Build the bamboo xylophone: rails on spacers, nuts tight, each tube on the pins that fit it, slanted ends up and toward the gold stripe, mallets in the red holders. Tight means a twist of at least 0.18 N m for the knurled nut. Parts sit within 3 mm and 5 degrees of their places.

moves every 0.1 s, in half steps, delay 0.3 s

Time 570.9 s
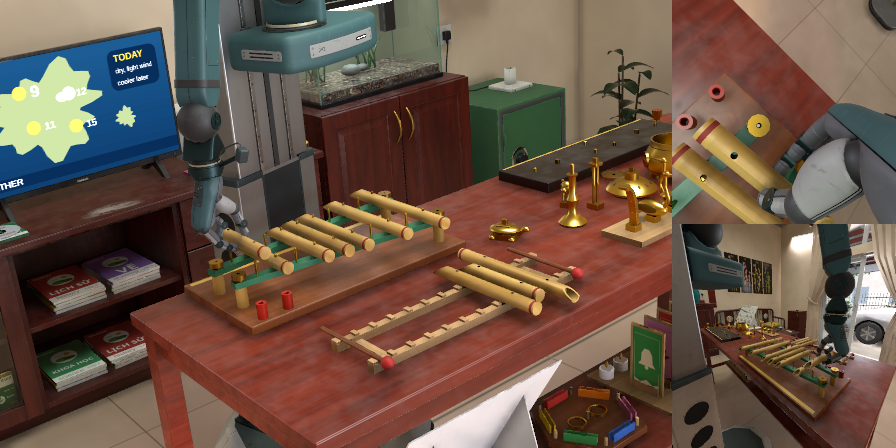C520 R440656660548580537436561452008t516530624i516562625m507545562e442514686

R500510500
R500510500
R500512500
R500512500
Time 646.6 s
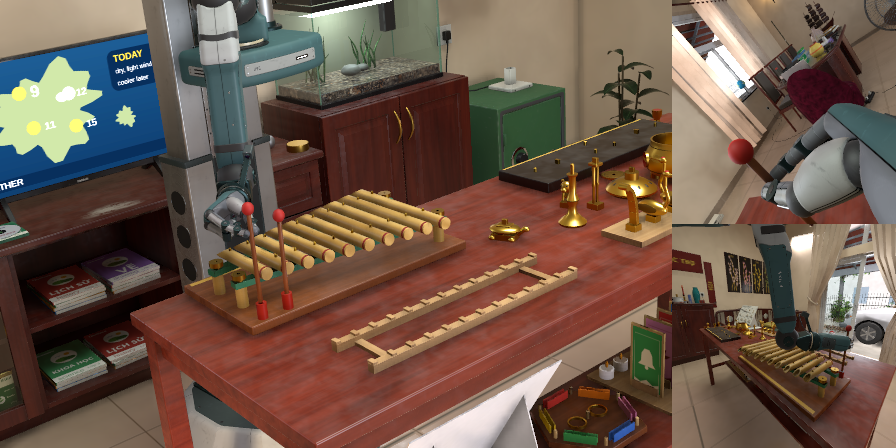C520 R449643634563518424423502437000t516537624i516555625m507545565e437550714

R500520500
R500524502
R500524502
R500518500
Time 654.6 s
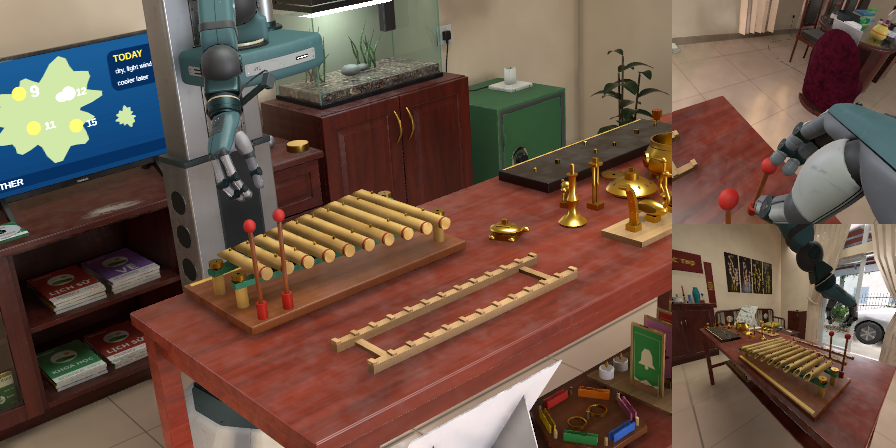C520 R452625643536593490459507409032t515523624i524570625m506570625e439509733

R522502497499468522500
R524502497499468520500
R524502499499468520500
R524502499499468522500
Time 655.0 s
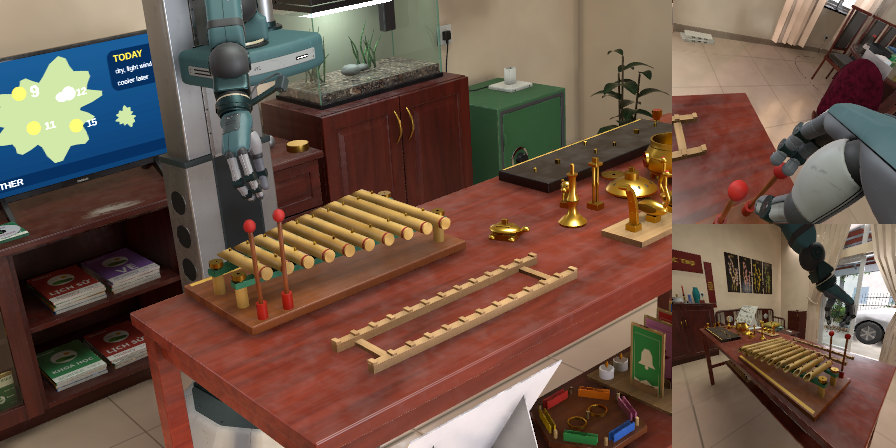C520 R456626643522597498480502402032t515523624i524570625m506570625e441510732

R522504499499468520500
R520510499499472518500
R514516499499480512500
R508522500500490506500
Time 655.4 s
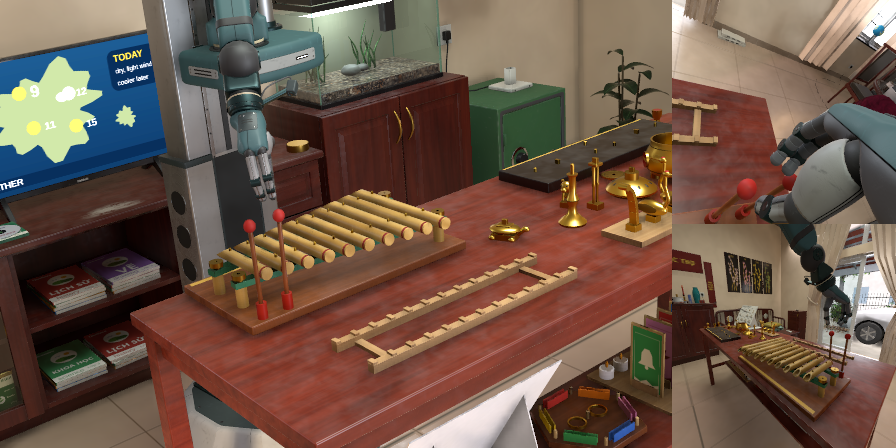C520 R460627643508600500503500400032t515523624i524570625m506570625e444511731

R502520500
R500512500
hold
hold
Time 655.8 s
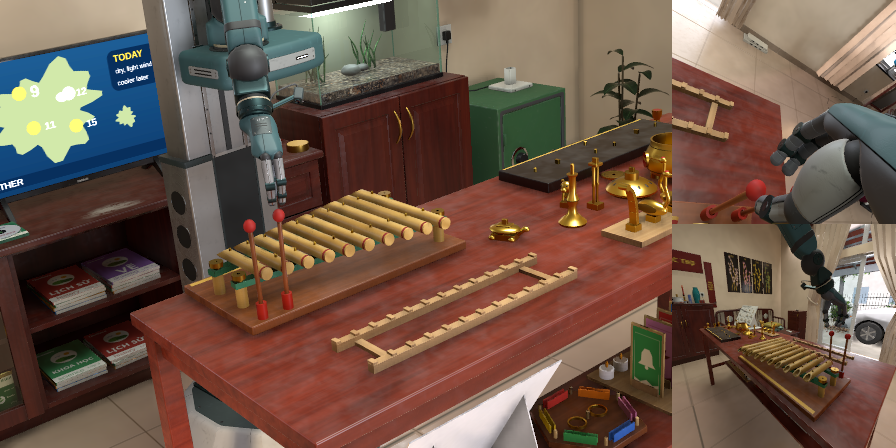C520 R462630643500600500515500401032t515523624i524570625m506570625e445513730

hold
R500506502
R500514502
R500524500
R500528500
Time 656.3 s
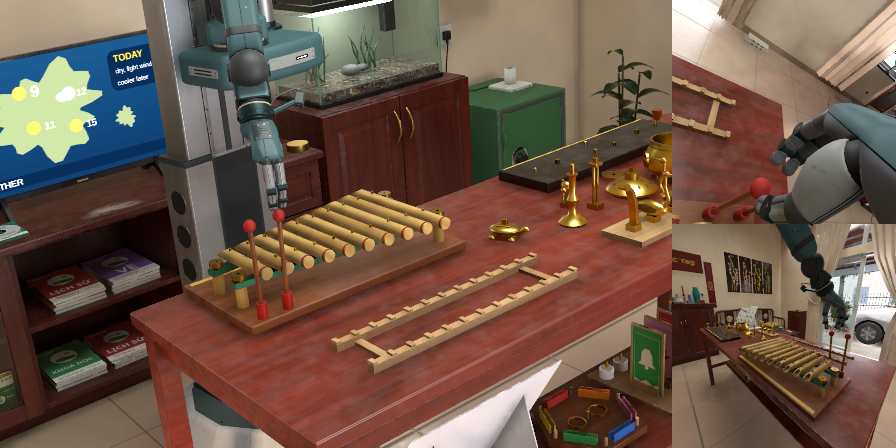C520 R462631642500600500515500401032t515523624i524570625m506570625e445514729

R500524500
R500518500
R500508500
hold
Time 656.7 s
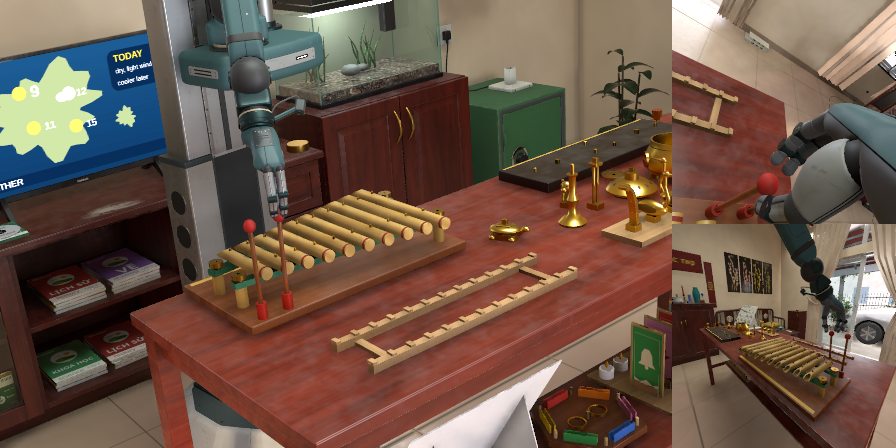C520 R462636643500600500515500401032t515523624i524570625m506570625e445517727

R500500500
Rt500505500i500495500m500495500
hold
Rt500505500i500494500m500495500
Ri500498500m500499500
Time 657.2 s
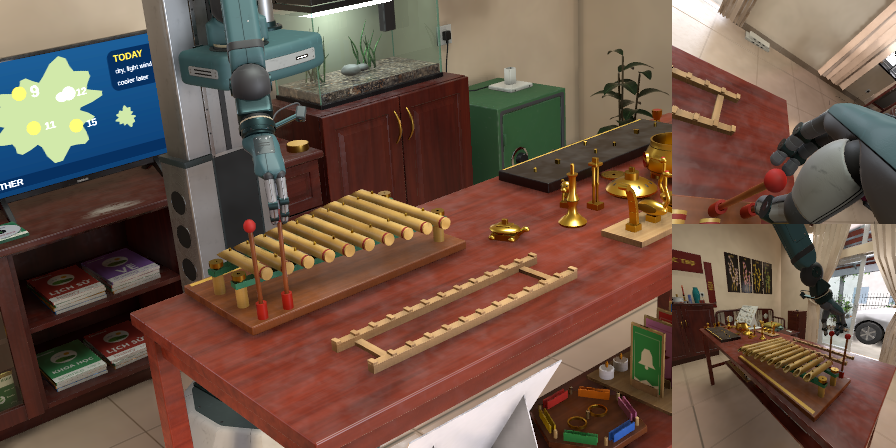C520 R462638643500600500515500401032t515523624i524570626m506570625e445518727

Rt500502499i500498499m500499499
Ri500498500m500499500
Rt500502500i500498500
R500500498t500501500m500499500
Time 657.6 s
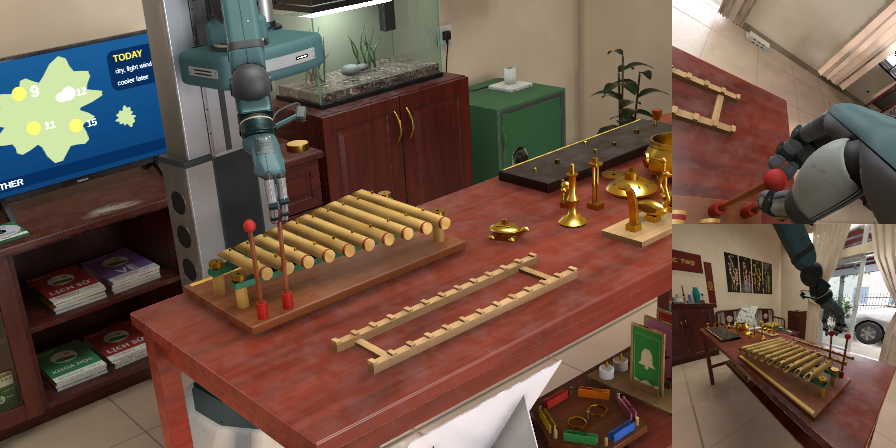C520 R462638643500600500515500401021t515529624i524564626m506565625e445518727

R498500496
R498500494t500499500i500501500
R498500494
R498500496
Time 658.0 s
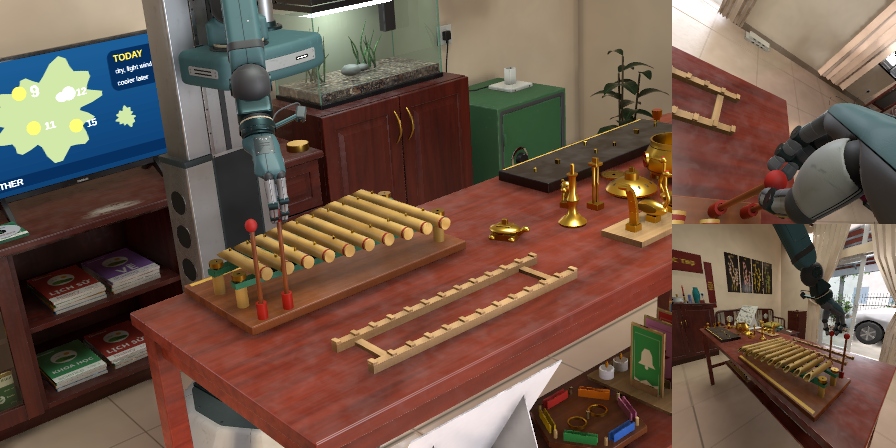C520 R462638642500600500515500401017t516531624i524562625m506564625e445518727

R496500496
hold
R498500500500500500500
R500500500
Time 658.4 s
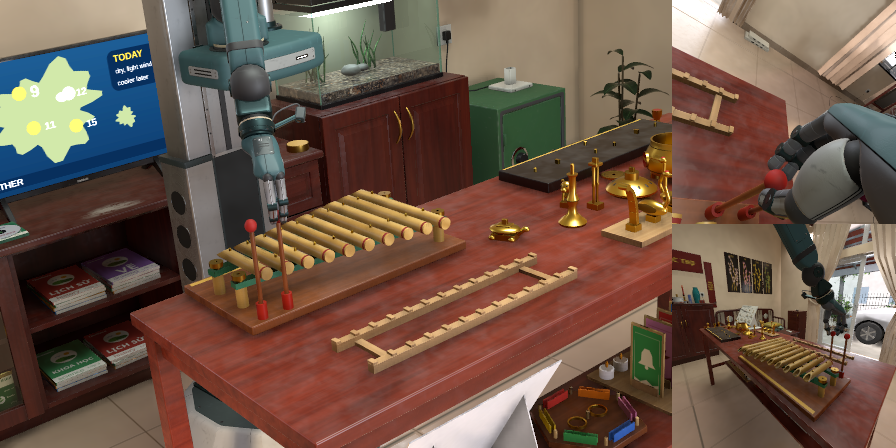C520 R461638641500600500515500401019t515530624i524563625m506564625e445519726

hold
hold
Rt500495500i500506500m500506500
Rt500494500i500507500
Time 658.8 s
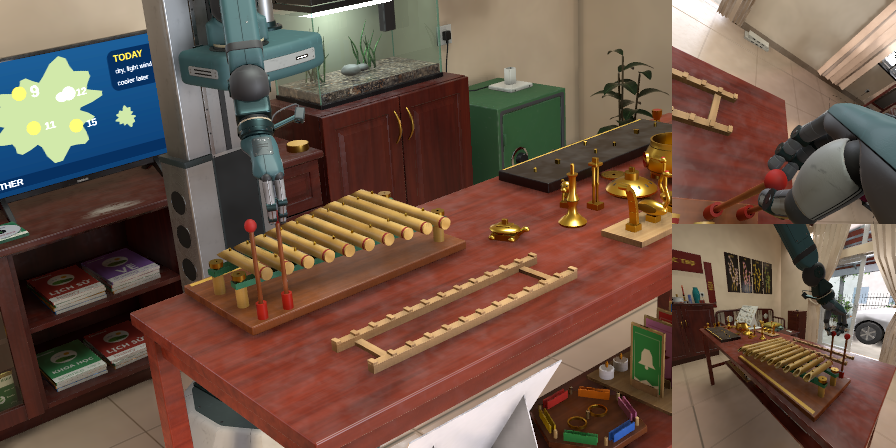C520 R461638641500600500515500401019t515530624i524563625m506564625e445519726

hold
hold
hold
Rm500501500
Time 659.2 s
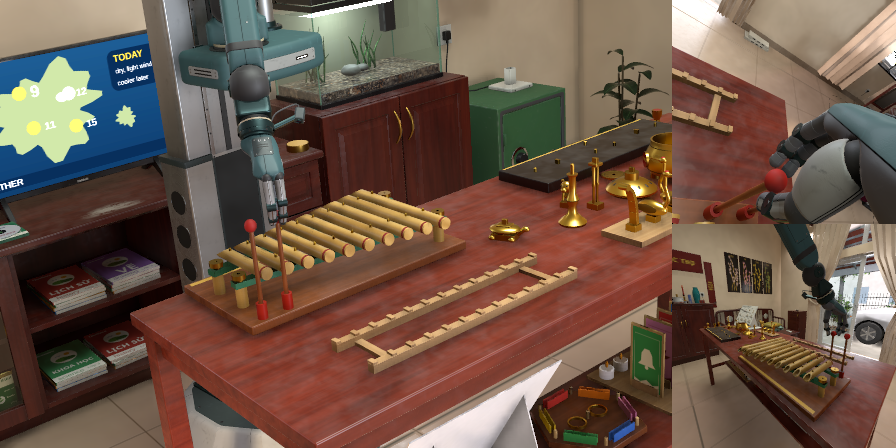C520 R461638641500600500515500401030t515525624i524569625m506569625e445519726

hold
hold
hold
R500490500
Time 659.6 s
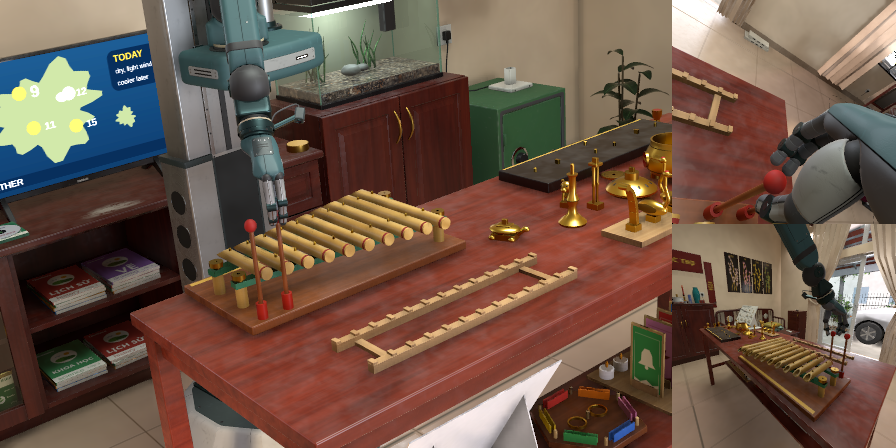C520 R461638641500600500515500401031t515524624i524570625m506570625e445519726

R500476500
R500454502
R497440510t500493500i500507500m500506500
R494438540t500481500i500518500m500518500
